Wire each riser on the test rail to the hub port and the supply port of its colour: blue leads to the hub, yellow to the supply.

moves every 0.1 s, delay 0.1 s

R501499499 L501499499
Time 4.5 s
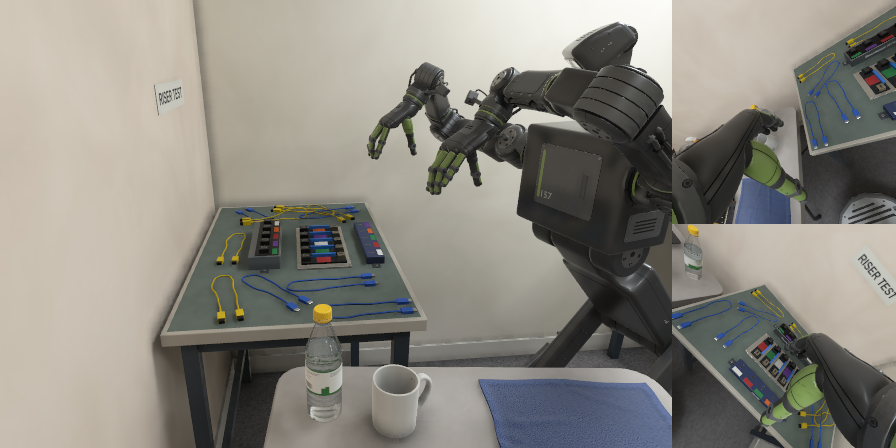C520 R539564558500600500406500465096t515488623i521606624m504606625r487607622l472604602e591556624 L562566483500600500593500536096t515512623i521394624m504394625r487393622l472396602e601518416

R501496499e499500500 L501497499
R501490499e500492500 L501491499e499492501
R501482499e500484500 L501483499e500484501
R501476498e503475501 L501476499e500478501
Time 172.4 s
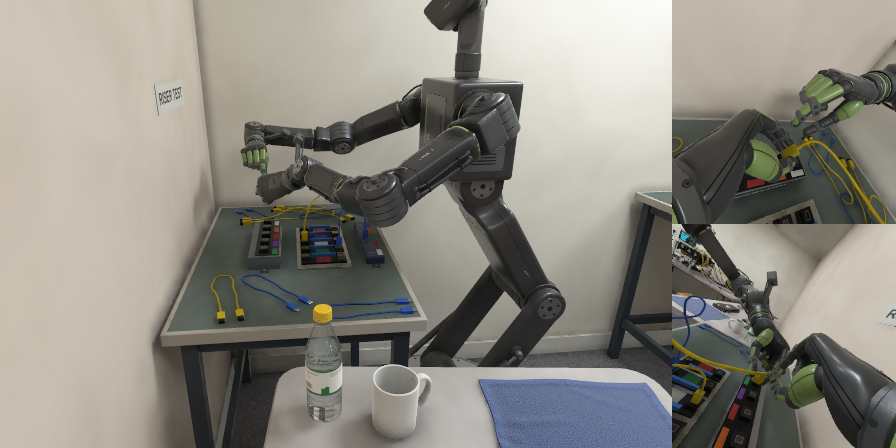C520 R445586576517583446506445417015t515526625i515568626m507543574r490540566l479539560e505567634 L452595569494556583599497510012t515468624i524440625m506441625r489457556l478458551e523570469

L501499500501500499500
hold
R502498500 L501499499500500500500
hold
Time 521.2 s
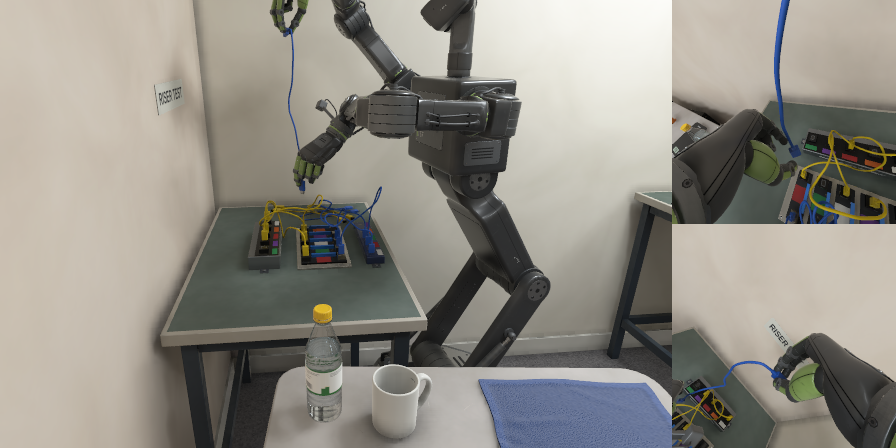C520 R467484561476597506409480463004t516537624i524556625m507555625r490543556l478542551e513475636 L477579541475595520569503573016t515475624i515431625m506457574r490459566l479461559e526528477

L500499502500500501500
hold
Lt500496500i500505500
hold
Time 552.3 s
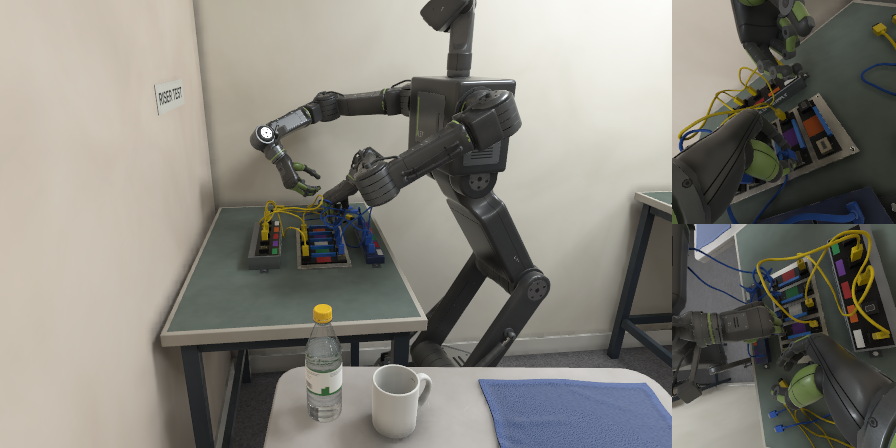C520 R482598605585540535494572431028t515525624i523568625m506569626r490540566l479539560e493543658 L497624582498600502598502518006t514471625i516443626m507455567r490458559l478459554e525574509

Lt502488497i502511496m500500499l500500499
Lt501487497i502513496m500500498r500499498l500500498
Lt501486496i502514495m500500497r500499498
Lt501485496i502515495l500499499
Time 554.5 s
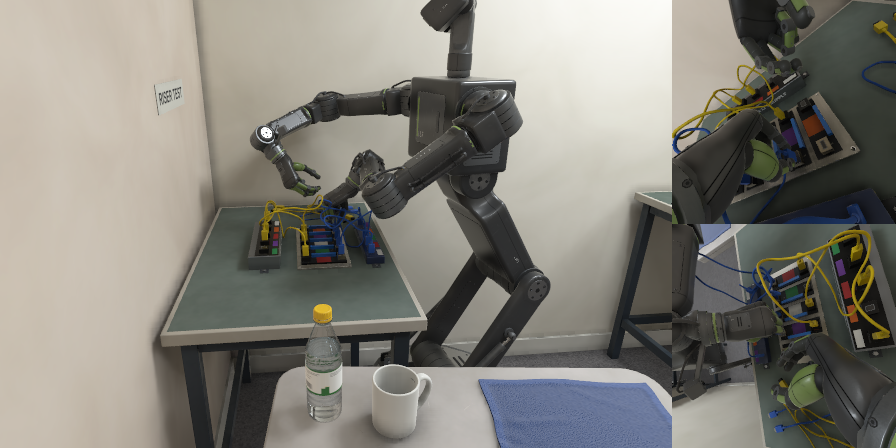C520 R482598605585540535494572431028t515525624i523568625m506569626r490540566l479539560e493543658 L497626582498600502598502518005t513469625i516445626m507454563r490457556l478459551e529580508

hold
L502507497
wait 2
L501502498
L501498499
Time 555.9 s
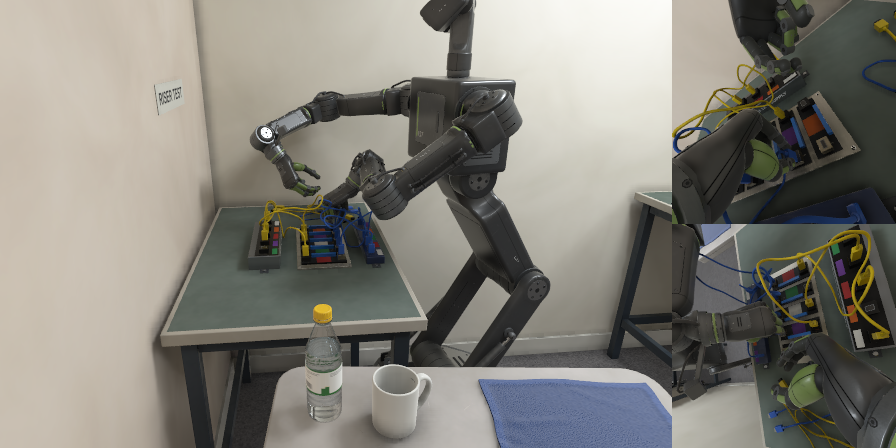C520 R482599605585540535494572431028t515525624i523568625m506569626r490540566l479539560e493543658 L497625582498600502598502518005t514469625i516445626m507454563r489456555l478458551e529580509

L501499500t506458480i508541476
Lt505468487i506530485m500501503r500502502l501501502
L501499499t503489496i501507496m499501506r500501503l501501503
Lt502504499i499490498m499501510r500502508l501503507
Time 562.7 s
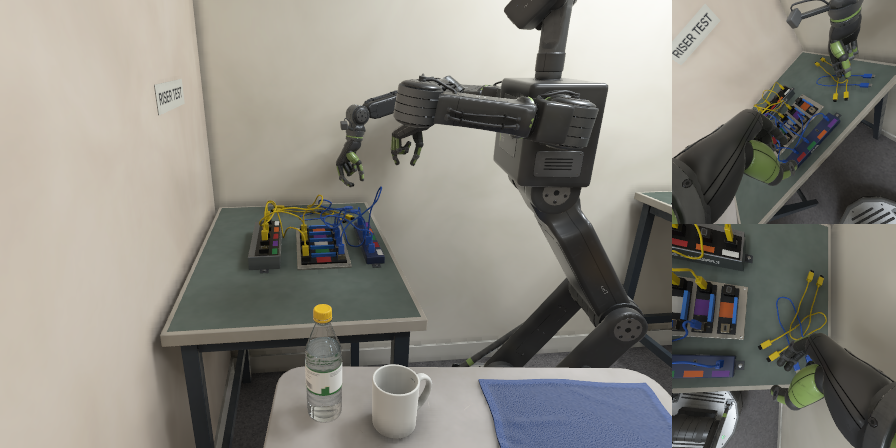C520 R514605634536589472422545543030t515524624i523569625m506570626r490540566l479539560e587532663 L548572569499600503598501480016t515475624i515431626m506456574r490460566l478461560e543524492

R490519529514525513500
R492520529515525512500
R496521527515524512500
R501523524514523512500e493509495
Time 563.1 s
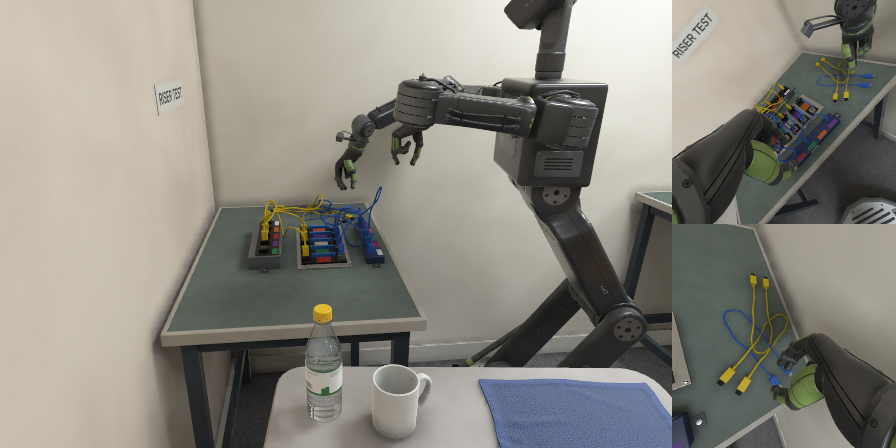C520 R508614647510598484437519575030t515524624i523569625m506570626r490540566l479539560e587535663 L548572569499600503598501481016t515475624i515431626m506456574r490460566l478461560e543524492

R506520518511519510500
R509515511509514507500
R511512505506509504500
R510509501503504502500
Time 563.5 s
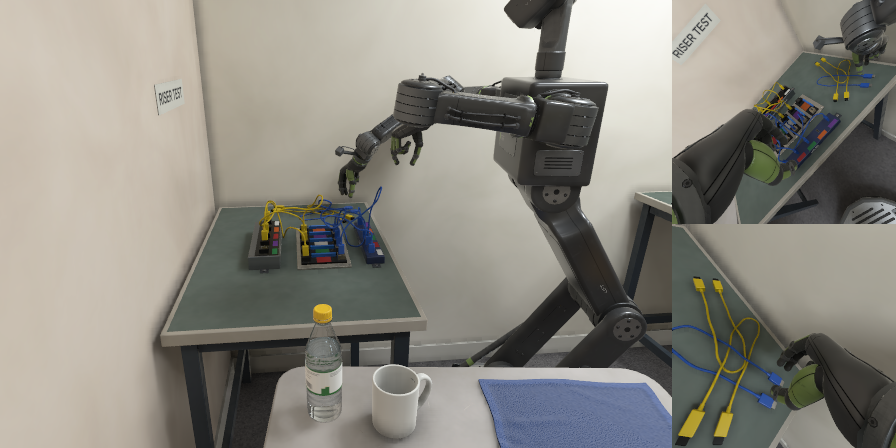C520 R510622654494600498456499590030t515524624i523569625m506570626r490540566l479539560e586539662 L548572569499600503598501481016t515475624i515431626m506456574r490460566l478461560e543524492

R507505500501502501500
R504501500
R502500499
hold
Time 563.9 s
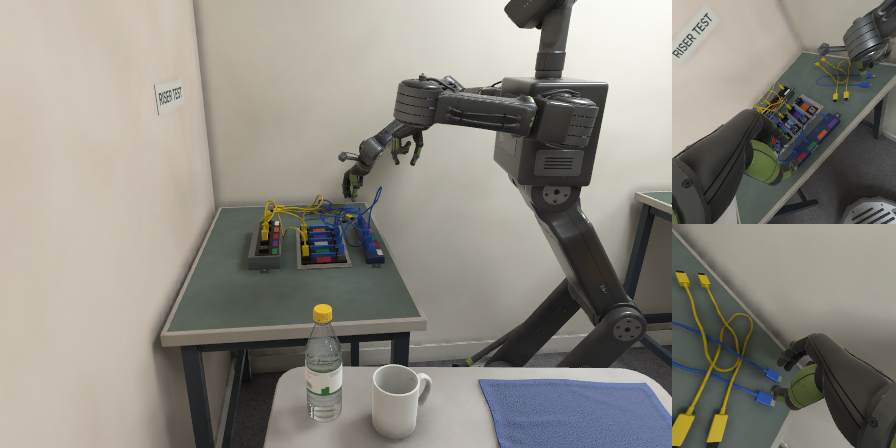C520 R512625655492600500459497591030t515524624i523569625m506570626r490540566l479539560e586540663 L548572569499600503598501480016t515475624i515431626m506456574r490460566l478461560e543524492

hold
hold
R498506505500499499500t500503499m500498499
R496515510500499497500t501509499i500497500m500496499r500500498l500500498
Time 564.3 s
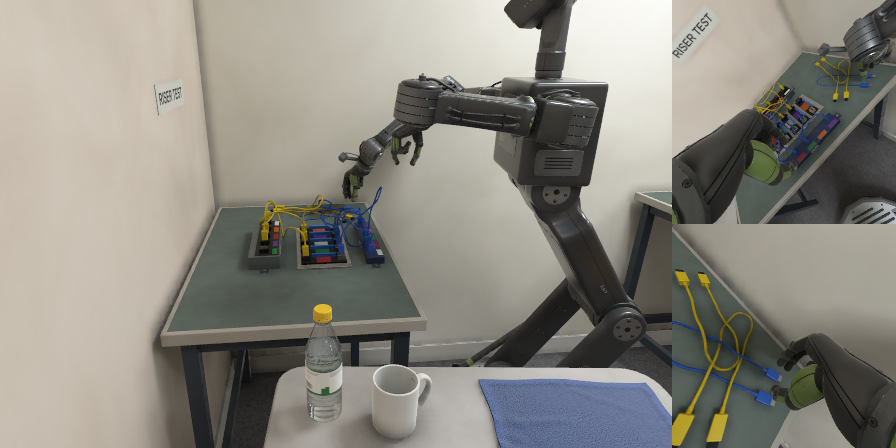C520 R512626656493600500458497591029t515525624i523569625m506569625r490540566l479539560e586540662 L548572568499600503598501481016t515475624i515431626m506456574r490460566l478461560e543524492

R498519508t500503500i500499500m500498500r499500500l501500500
R500516502t500507498i500497499m500496499r500500498l500500499
R501512500t499496500i500501500m500501500r500500501l500500501
R501507499t500495501
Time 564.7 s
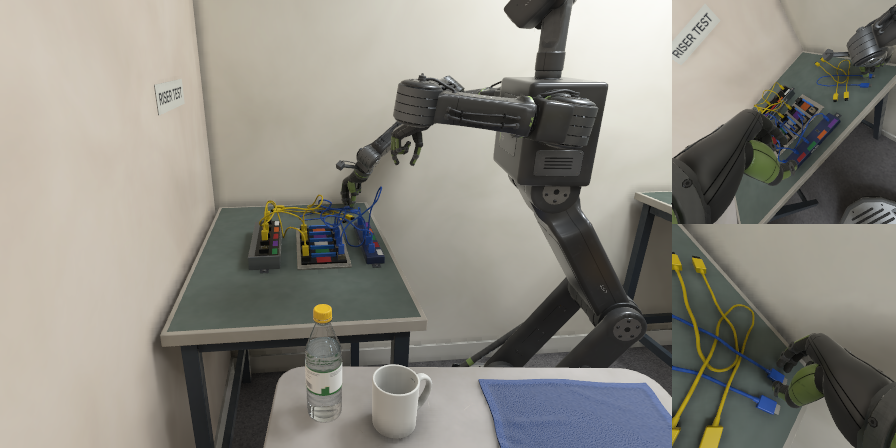C520 R511634658495600500458498591020t515531623i523566625m506565624r490540565l478539559e584544661 L548572569499600503598501481016t515475624i515431626m506456574r490460566l478461560e543524492

hold
hold
Rt500505500i500496500m500496500
hold
Rt500505500i500496500
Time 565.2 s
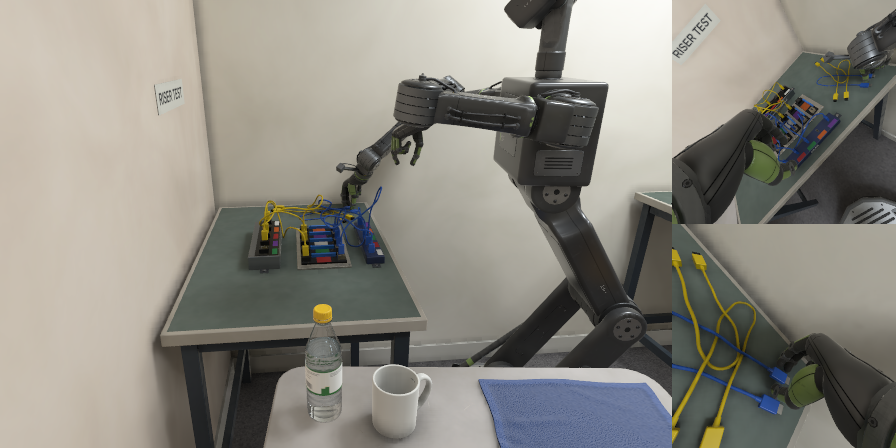C520 R511635658495600500458498591022t515528624i523566625m506565625r490540566l478539560e584545660 L548572568499600503598501481016t515475624i515431626m506456574r490460566l478461560e543524492

Rt500504500i500496500m500496500
Rt500504500i500496500
Rt500504500i500496500m500496500
Rt500501499i501500500m500501500
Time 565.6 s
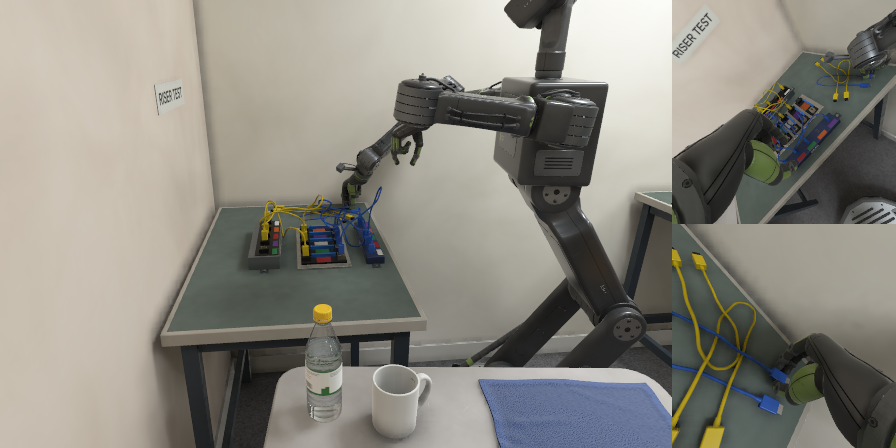C520 R511635658495600500458498591015t515532625i524562625m506561625r490540566l478539560e584545660 L548572568499600503598501481016t515475624i515431626m506456574r490460566l478461560e543524492

Rt500507498i500498499m500498499r500500499l501500499
Rt501513496i499495498m500495498r500500497l501500497
Rt501516495i498493498m500493497
R501499499t501514495r500500497l501500497
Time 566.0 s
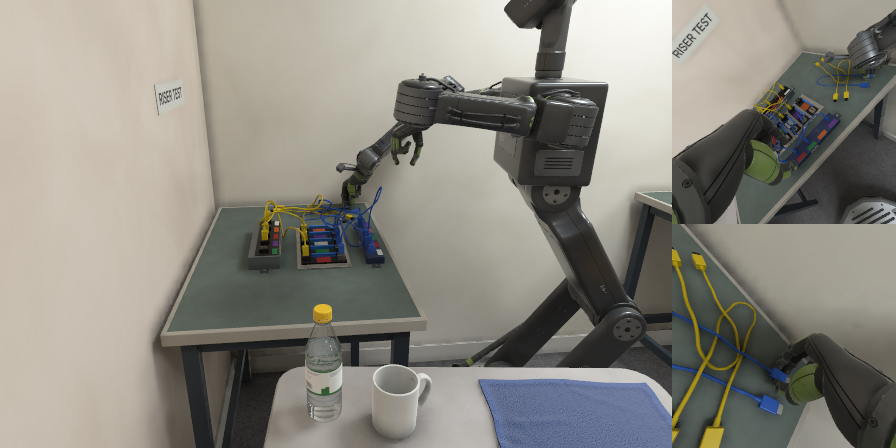C520 R511635658495600500458498591013t515534624i524562625m507561625r490540564l479539558e584545660 L548572569499600503598501481016t515475624i515431626m506456574r490460566l478461560e543524492

Rt501514495i499492498m499492497r500500497
Rl501500498
Rr500500497l500500498
hold
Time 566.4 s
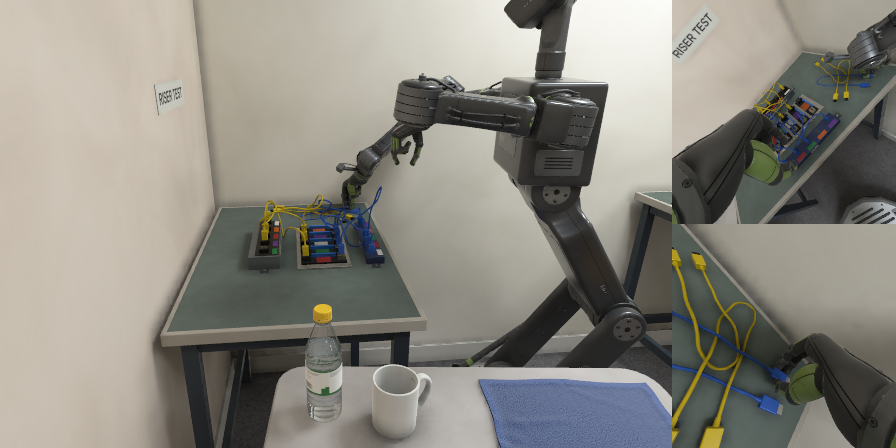C520 R511635658495600500458498591012t515534624i524561625m506561625r490540560l479539555e584545660 L548572569499600503598501481016t515475624i515431626m506456574r490460566l478461560e543524492

R500496499501500499500m500493497r500501497l500500498
R498484497505502495500e487492491
R494470495510504491500
R491462492513505489500r500501498l500501499
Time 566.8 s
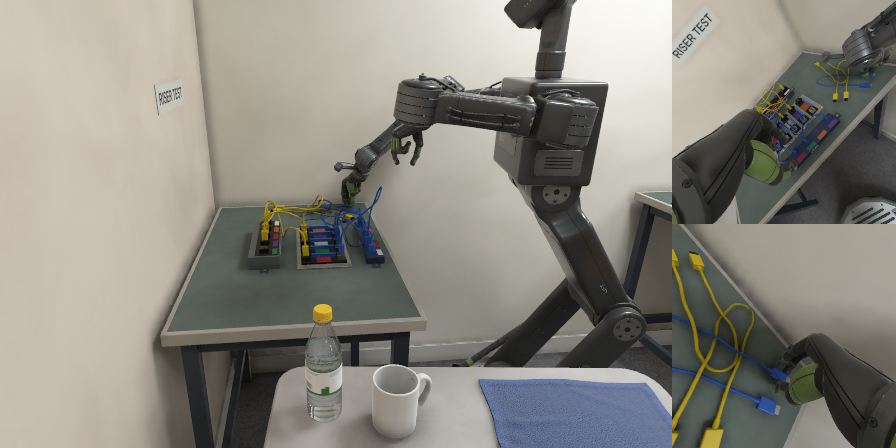C520 R510629658502600507460494592012t515534624i524561625m506561625r490541558l479539553e580542657 L548572569499600503598501481016t515475624i515431626m506456574r490460566l478461560e543524492

R491460492513505487500
R490458492513505487500
R488456493513505488500r499502499l500501499e474485470
R487455494511504491500e477485471
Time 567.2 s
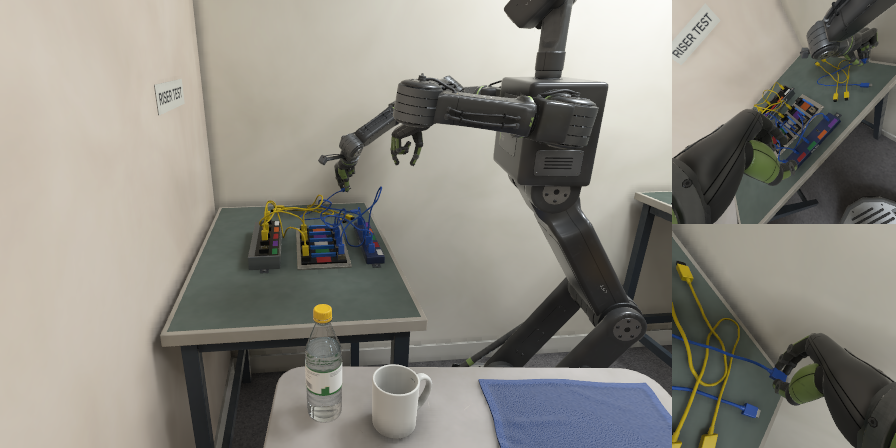C520 R506611656521594525466483592012t515534624i524561625m507561625r490542556l478540552e569536647 L548572568499600503598501481016t515475624i515431626m506456574r490460566l478461560e543524492

R485452495510503493500e483485474
R484450498506501498500e490481483
R484451500503499502500
R484450503499496507500
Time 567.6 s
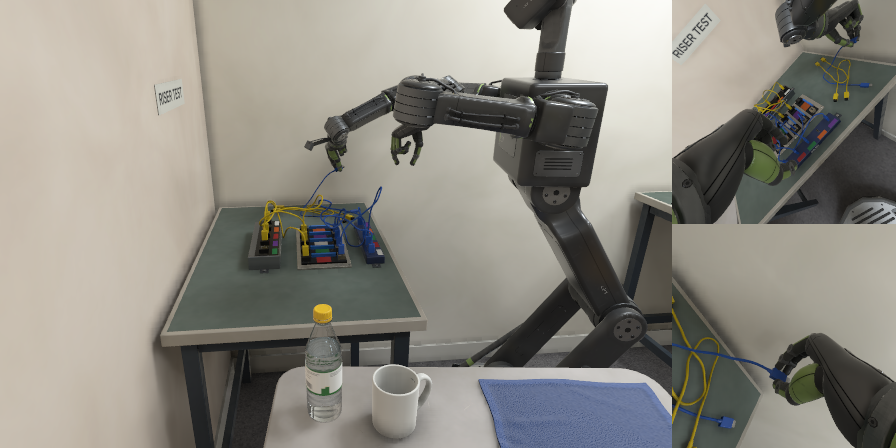C520 R499590655525591534467475591012t515534624i524561625m507561625r490543556l478541551e565527640 L548572568499600503598501481016t515475624i515431626m506456574r490460566l478461560e543524492

R484450505495494511500
R485448507493493514500
R486448506492493515500e517476515
R488449504493494514500
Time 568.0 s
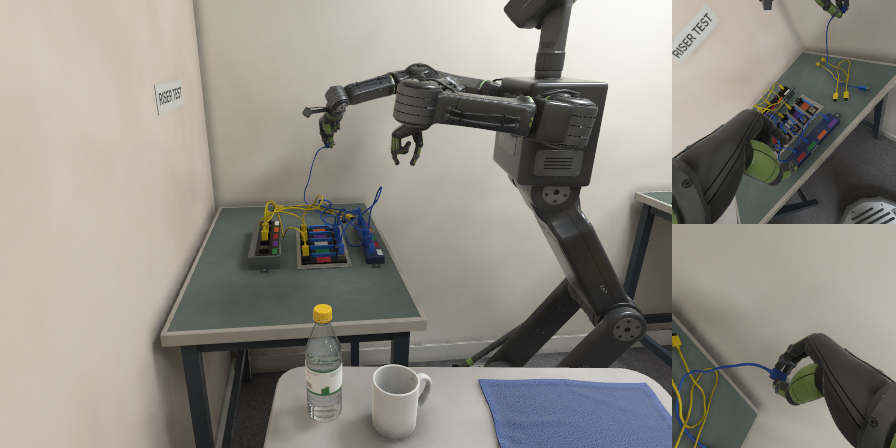C520 R491569658505596526463477590012t515534624i524561625m507561625r490543556l478541551e572517646 L548572569499600503598501480016t515475624i515431626m506456574r490460566l478461560e543524492

R491454502495495511500
R495469500498497506500
R498486500499499503500
R499495499
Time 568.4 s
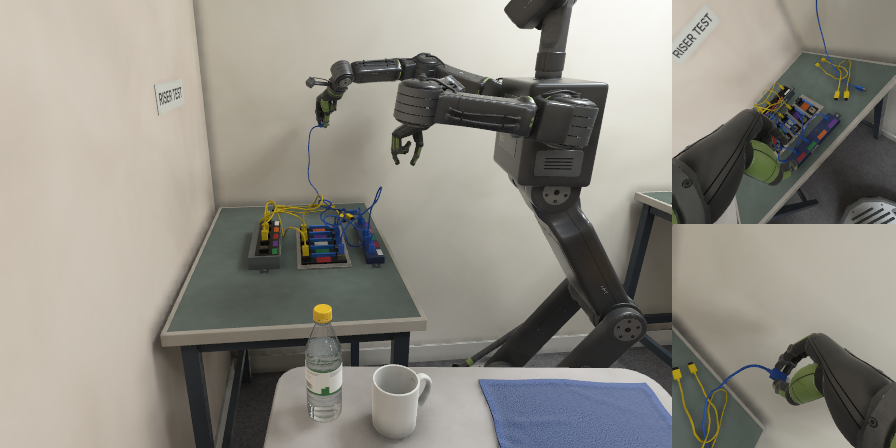C520 R488556659494597522461478589012t515534624i524561625m507561625r490543556l478541551e575513649 L548572568499600503598501480016t515475624i515431626m506456574r490460566l478461560e543524492

hold
hold
hold
hold
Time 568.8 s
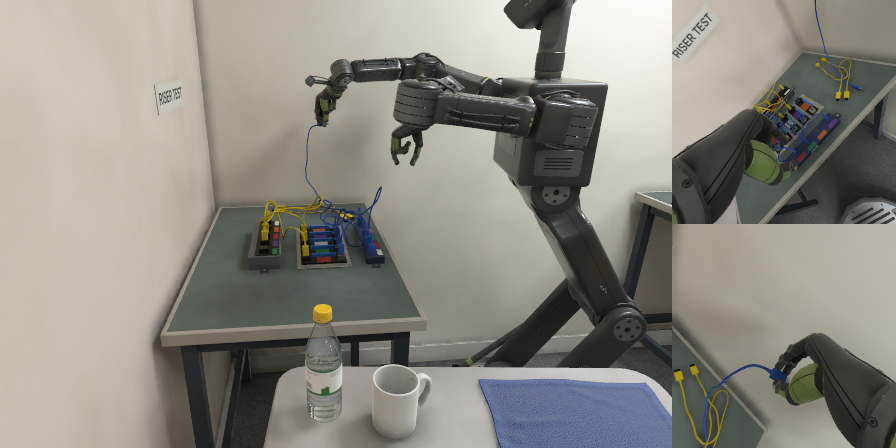C520 R487556659494597521461478589012t515534624i524561625m507561625r490543556l478541551e575513649 L548572569499600503598501481016t515475624i515431626m506456574r490460566l478461560e543524492

hold
Rt502514496l500501500
hold
hold
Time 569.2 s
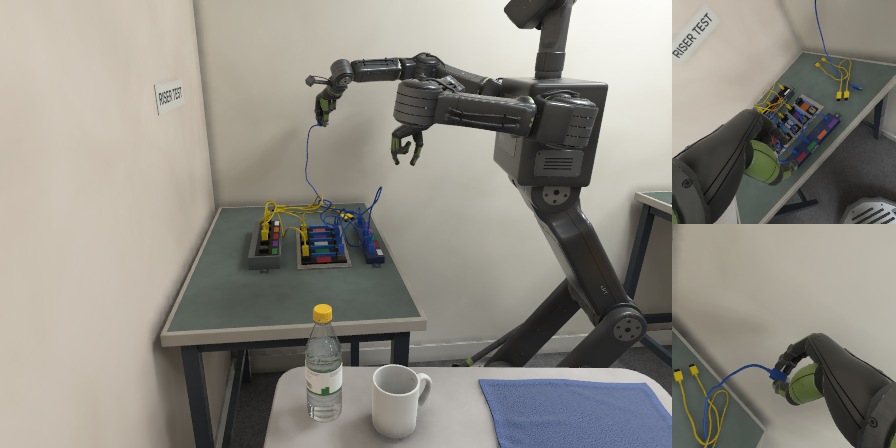C520 R487556659494597521461478589012t515533624i524561625m506561625r490543556l478542551e575513649 L548572569499600503598501480016t515475624i515431626m506456574r490460566l478461560e543524492

hold
hold
hold
B501500501
B507498503
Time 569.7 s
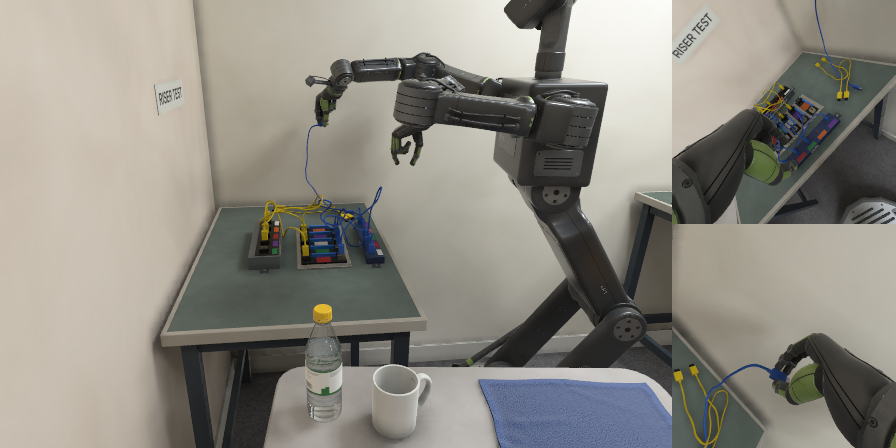C520 R487556659494597521461478589012t515533624i524561625m506561625r490543556l478542551e575513649 L548572569499600503598501481016t515475624i515431626m506456574r490460566l478461560e543524492

B518495508
B529492513
B538489518
B545488521
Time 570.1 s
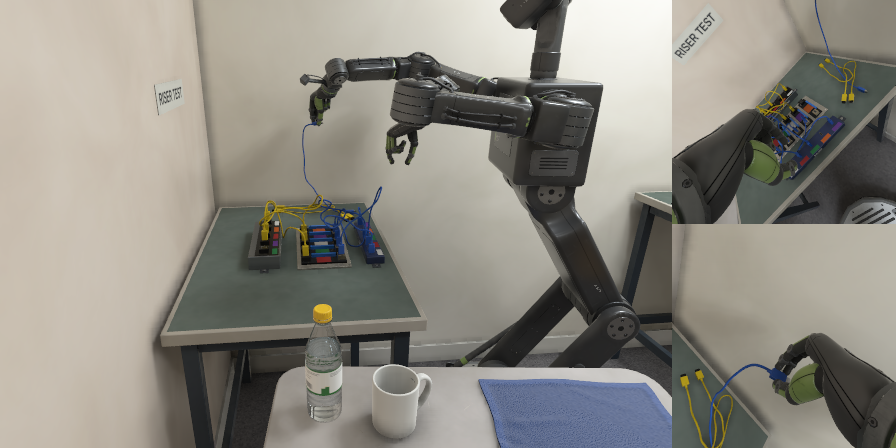C520 R477555657493597521458478588012t515533624i524561625m506561625r490543556l478542551e560513650 L540572569499600503599502483016t515475624i515431626m506456574r490460566l478461560e534524493

B549487522
B549487522
B547487522
B542489520
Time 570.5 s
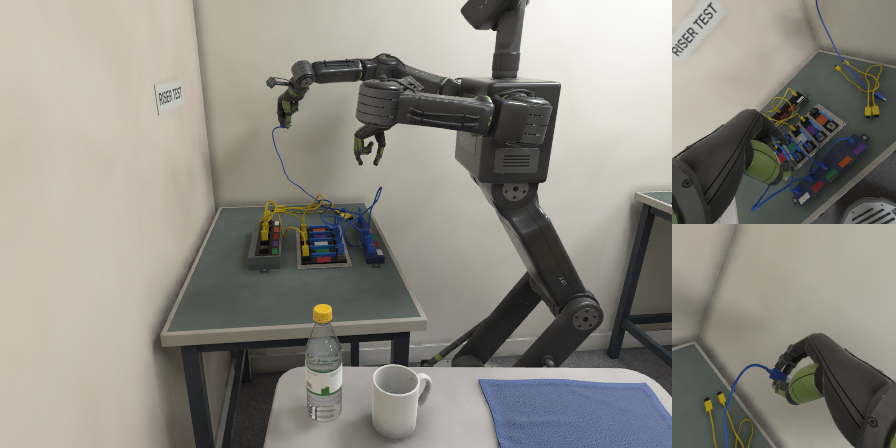C520 R447556654492598521453478585012t515533624i524561625m507561625r490543556l478542551e533513653 L516573570499600503599501490016t515475624i515431626m506456574r490460566l478461560e517524493

B534491516
B525493511
B514496506
hold
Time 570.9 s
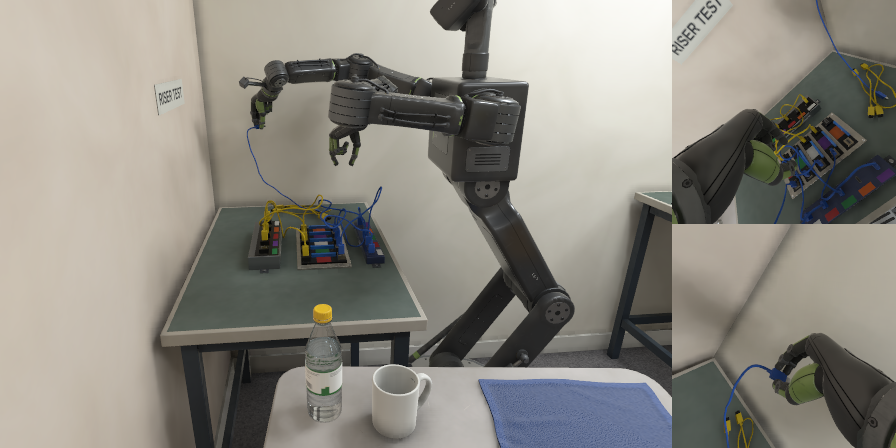C520 R430556651491597520449478583012t515533624i524561625m507561625r490543556l478542551e519512654 L502572570499600503600501494016t515475624i515431626m506456574r490460566l478461560e508524493

hold
hold
hold
hold
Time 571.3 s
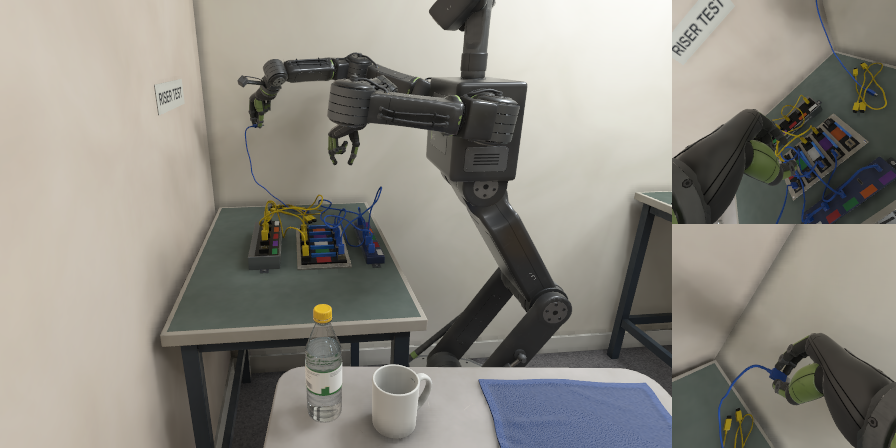C520 R431555651490597520449478583012t515533624i524561625m507561625r490543556l478542551e519512653 L503572570498600503600502494016t515475624i515431626m506456574r490460566l478461560e508524493

hold
hold
hold
hold
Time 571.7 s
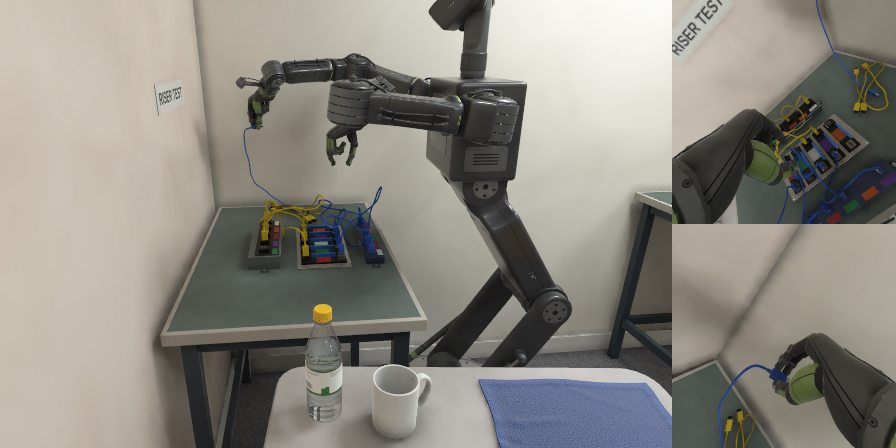C520 R430556651491597520449478583012t515533624i524561625m507561625r490543556l478542551e518513653 L502572570499600502600501494016t515475624i515431626m506456574r490460566l478461560e508524493

hold
hold
hold
hold
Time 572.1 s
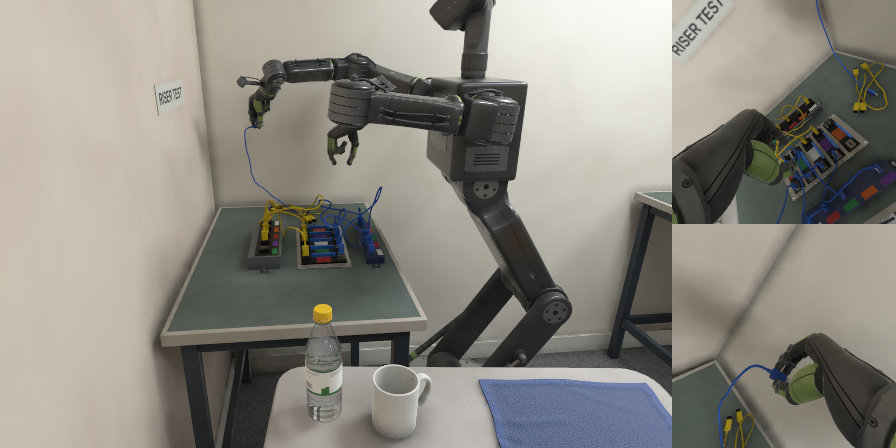C520 R430556651491597520449478583012t515533624i524561625m507561625r490543556l478542551e518513653 L502572570499600503600501494016t515475624i515431626m506456574r490460566l478461560e508524493

hold
hold
hold
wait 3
R501496499
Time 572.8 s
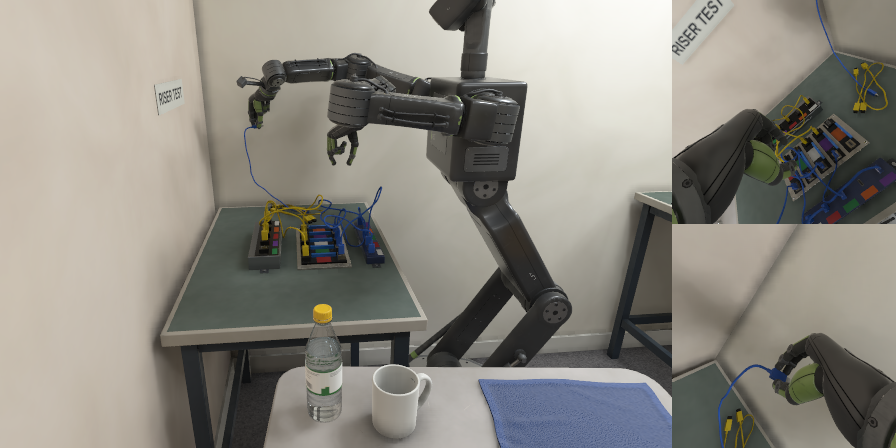C520 R430556651491597520449478583012t515533624i524561625m507561625r490543556l478542551e518513653 L502572570499600503600501494016t515475624i515431626m506456574r490460566l478461560e508524493

R501485497502501499500t503514496i498492497m499494498
R502473496503502497500
R502464495504502496500
R502460495504502497500
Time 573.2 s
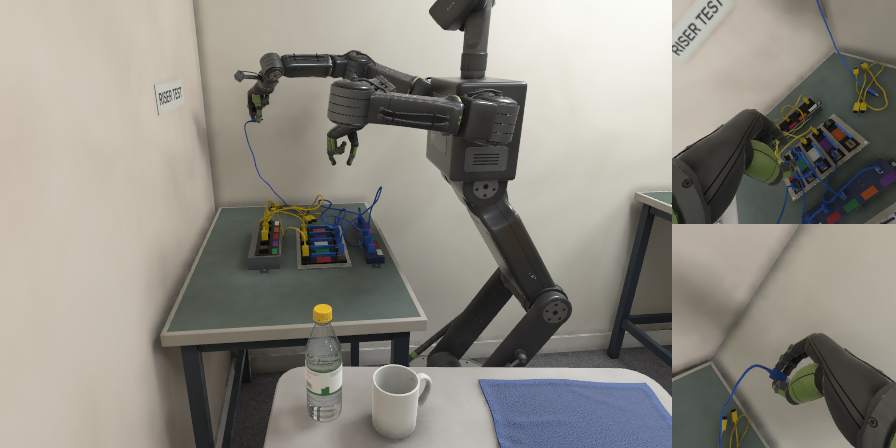C520 R430546650495597524450477583012t516533624i523561625m506560625r490543556l478542551e517509649 L502572570499600502600501494016t515475624i515431626m506456574r490460566l478461560e508524493

R503457494504501498500
R505454494504500498500e499480481
R507451495502498500500e504478487
R510448494501495503500e509479496
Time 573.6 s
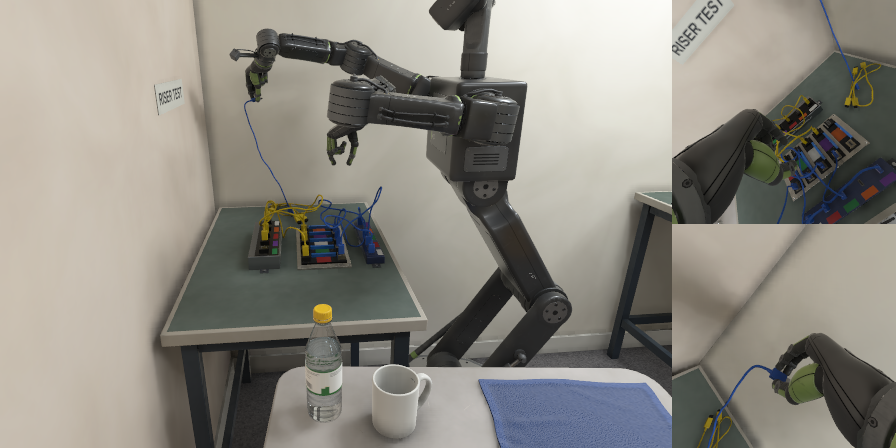C520 R432527648497596529450474582012t516533624i523561625m506560625r490543556l478542551e517501642 L502572570499600503600501494016t515475624i515431626m506456574r490460566l478461560e508524493

R513448493500492505500t501515495e514480504
R515448492499490506500e517481508
R515451491499489506500e517483509
R514457491499490506500e515486507
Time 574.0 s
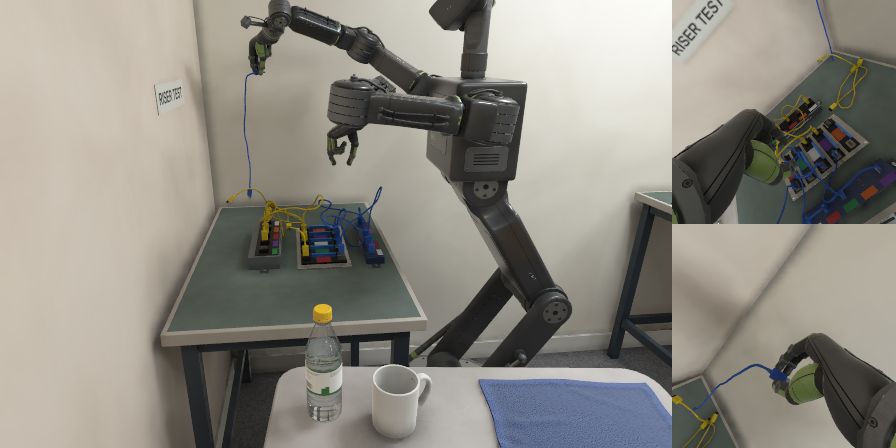C520 R437506646486595527441470575012t516533624i523561625m506560625r490543556l478542551e525492646 L502572570499600503600501494016t515475624i515431626m506456574r490460566l478461560e508524493

R510473493500494504500
R505487496
hold
hold
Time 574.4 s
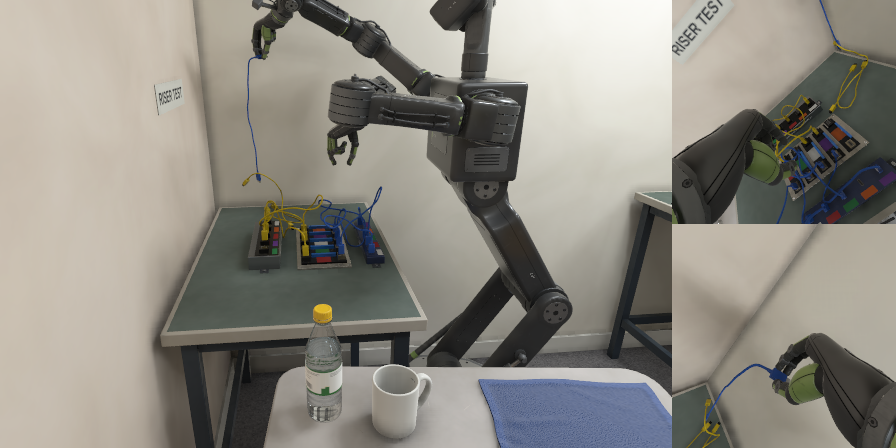C520 R439498644481595526438468572012t516533624i523561625m506560625r490543556l478542551e527489646 L502572570499600503600501494016t515475624i515431626m506456574r490460566l478461560e508524493

hold
hold
hold
hold
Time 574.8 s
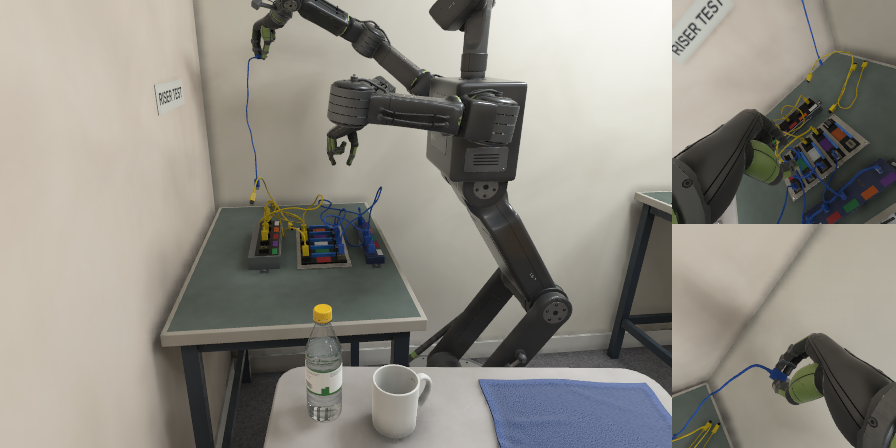C520 R439499644482595526438469572012t516533624i523561625m506560625r490543556l478542551e527490646 L502572570499600503600501494016t515475624i515431626m506456574r490460566l478461560e508524493

hold
Rt500514495i500492497
hold
hold
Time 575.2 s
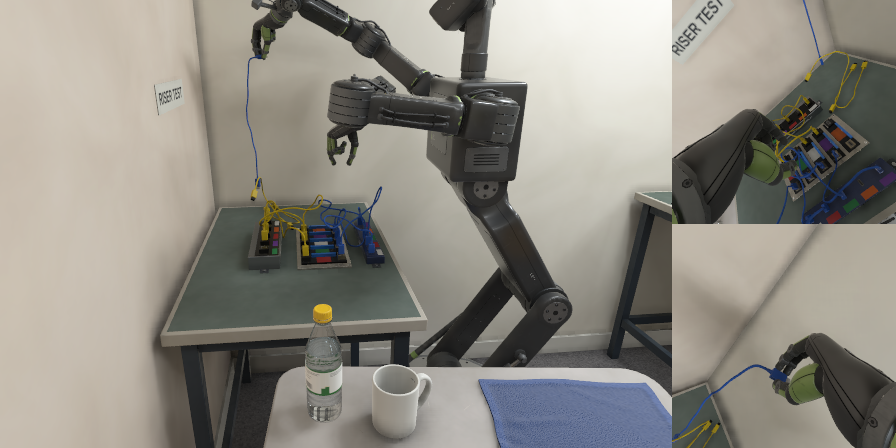C520 R439499644482595526438469572012t515533624i524560625m506560625r490543556l478542551e527490646 L502572570499600503600501494016t515475624i515431626m506456574r490460566l478461560e508524493

hold
R502498499
hold
hold
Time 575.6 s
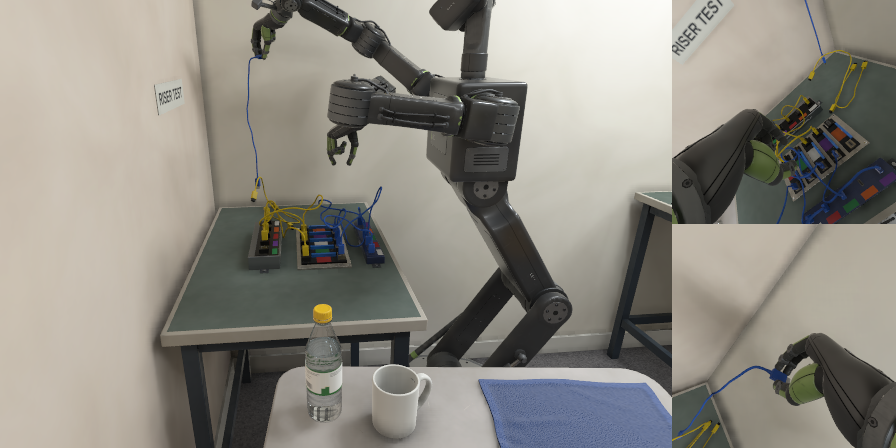C520 R439499644482595526438469572012t514533624i524560625m506560625r490543556l478542551e527490646 L502572570499600503600501494016t515475624i515431626m506456574r490460566l478461560e508524493

hold
Rt503515496
hold
hold
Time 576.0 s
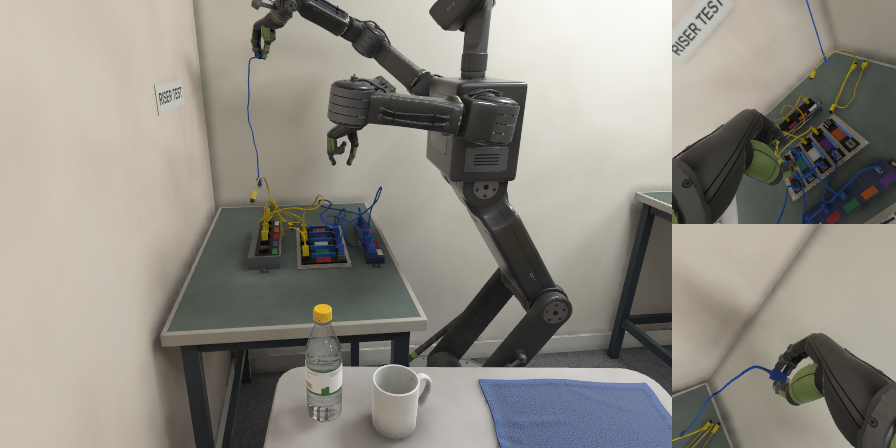C520 R439499644482595526438469572012t515533624i524560625m506560625r490543556l478542551e527490646 L502572570499600503600501494016t515475624i515431626m506456574r490460566l478461560e508524493

hold
hold
hold
hold
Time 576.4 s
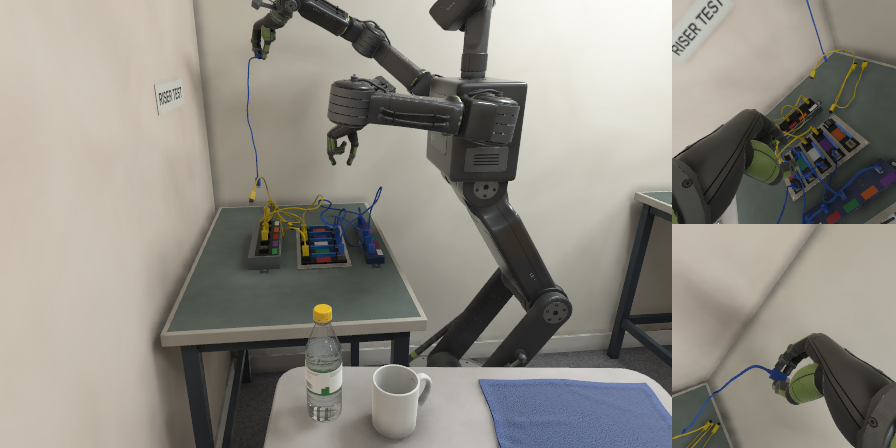C520 R439499644482595526438469572012t515533625i524560625m506560625r490543556l478542551e527490646 L502572570499600503600501494016t515475624i515431626m506456574r490460566l478461560e508524493

hold
hold
hold
hold
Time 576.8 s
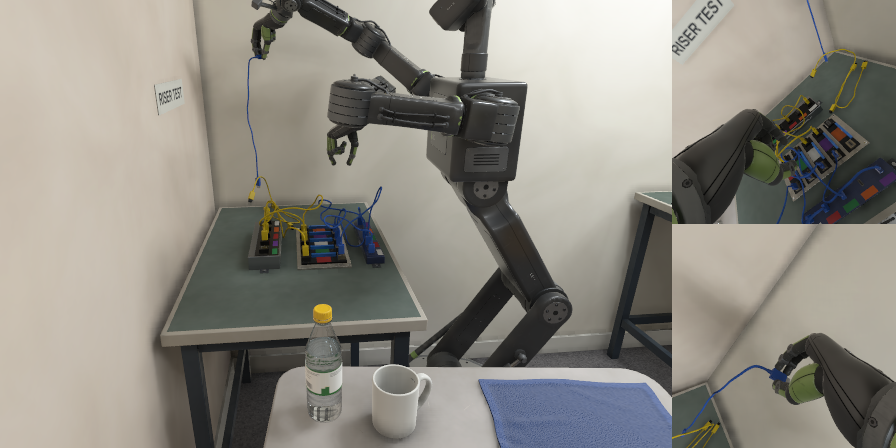C520 R439499644482595526438469572012t515533625i524560625m506560625r490543556l478542551e527490646 L502572570499600503600501494016t515475624i515431626m506456574r490460566l478461560e508524493

hold
hold
hold
hold
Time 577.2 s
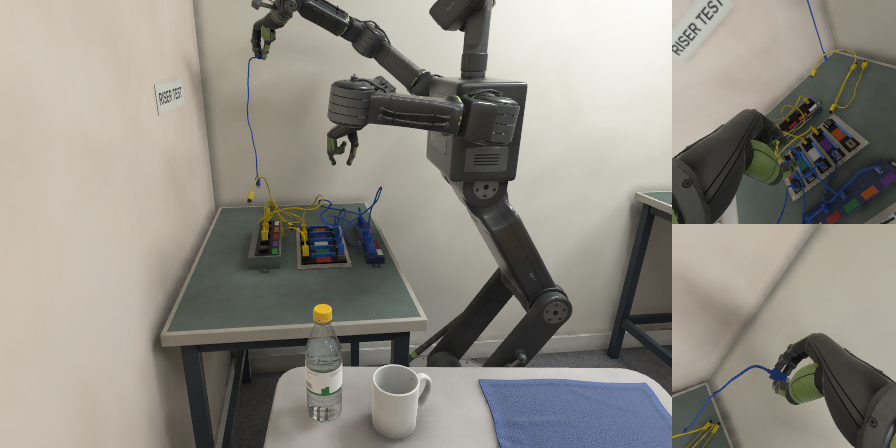C520 R439499644482595526438469572012t515533625i524560625m506560625r490543556l478542551e527490646 L502572570499600503600501494016t515475624i515431626m506456574r490460566l478461560e508524493

hold
hold
hold
hold
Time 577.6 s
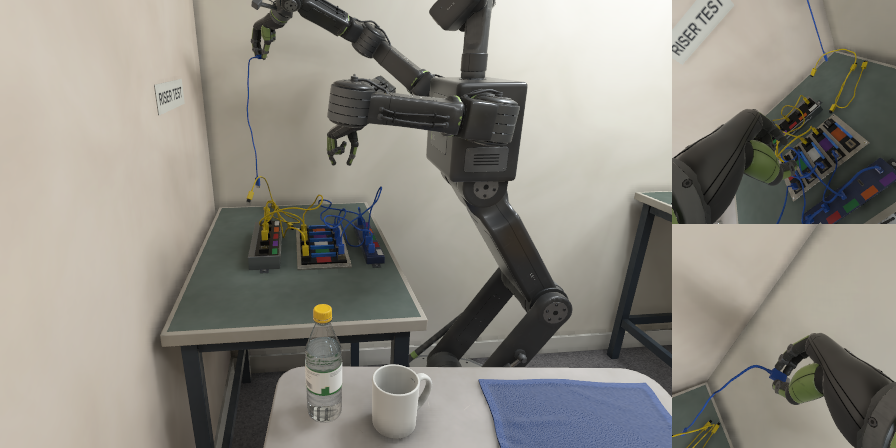C520 R439499644482595526438469572012t515533625i524560625m506560625r490543556l478542551e527490646 L502572570499600503600501494016t515475624i515431626m506456574r490460566l478461560e508524493

hold
hold
hold
hold
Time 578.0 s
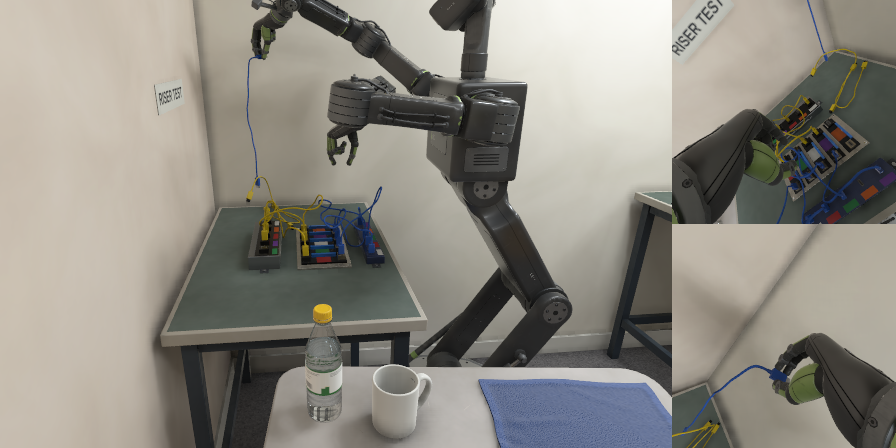C520 R439499644482595526438469572012t515533625i524560625m506560625r490543556l478542551e527490646 L502572570499600503600501494016t515475624i515431626m506456574r490460566l478461560e508524493

hold
hold
R501506499
R500514498
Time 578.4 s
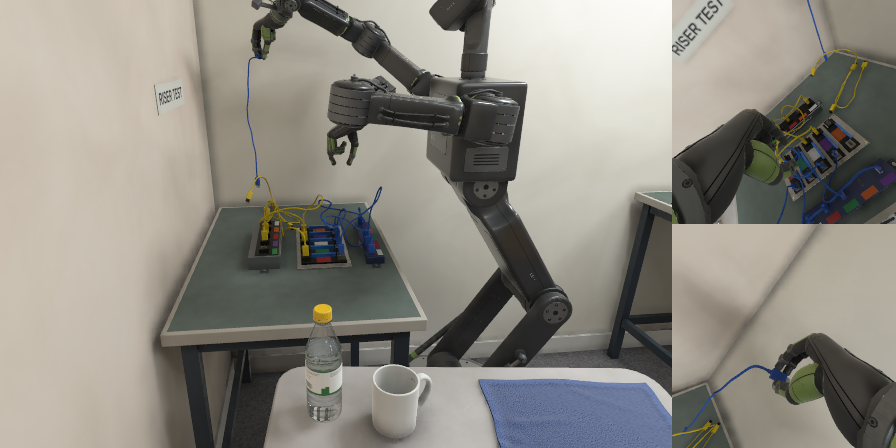C520 R439500644481595526438469572012t515533625i524560625m506560625r490543556l478542551e527490647 L502572570499600503600501494016t515475624i515431626m506456574r490460566l478461560e508524493

R499524498
R499530498
R499534498
R499535497e498512510
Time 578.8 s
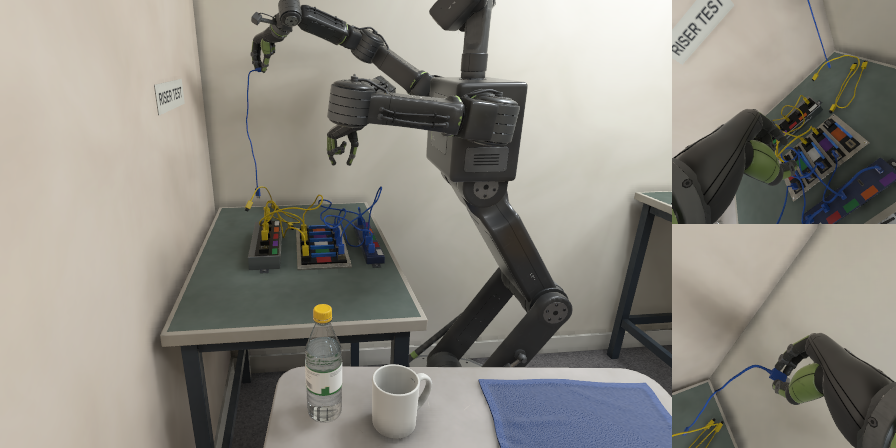C520 R437512644481595526438468572012t515533625i524560625m506560625r490543556l478542551e526495652 L502572570499600503600501494016t515475624i515431626m506456574r490460566l478461560e508524493

R501534497e499511509
R505530498e500511509
R510528498e502512511
R515525498e504510513
